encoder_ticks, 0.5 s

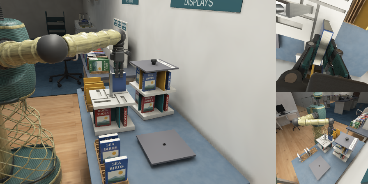R joints 120 64 66 110 -77 -88 -131, 677 -368 310, 1 0 -100, 9 100 0, 20. Torso joints 603. Base. Camera 275 -1562 725, 38 84 -39, 92 -40 4
3409,2773,2799,3302,1169,1045,555,20,603,0,0,2048

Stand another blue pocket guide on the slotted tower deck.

3414,2773,2800,3301,1172,1041,554,30,603,0,0,2048
